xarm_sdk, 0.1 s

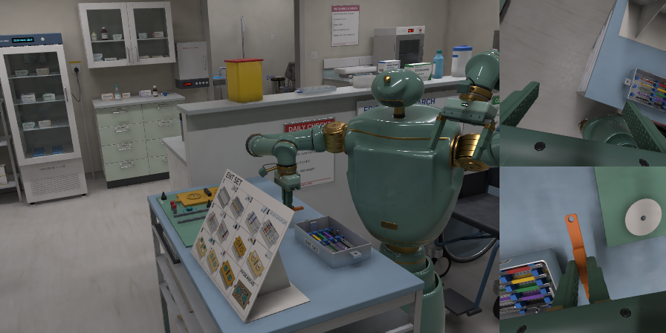R 391 -281 98, 0 -1 -100, -50 -87 0, 13. L 477 262 389, 41 -17 -90, -38 -93 1, 110. Base. Camera 1574 504 679, -75 -60 -29, -61 79 -5
right.set_servo_cartesian([391.2, -281.0, 98.2, 179.8, -0.3, -29.7])
right.set_gripper_position(99)
left.set_servo_cartesian([476.7, 261.8, 388.7, 179.6, -26.5, -22.1])
left.set_gripper_position(850)
base.move(0.0, 0.0, 0.0)

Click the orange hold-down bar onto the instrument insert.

right.set_servo_cartesian([391.4, -216.4, 95.7, 180.0, 0.0, -29.7])
right.set_gripper_position(0)
left.set_servo_cartesian([476.8, 262.0, 388.6, 179.6, -26.5, -22.1])
base.move(0.0, -0.1, 0.0)
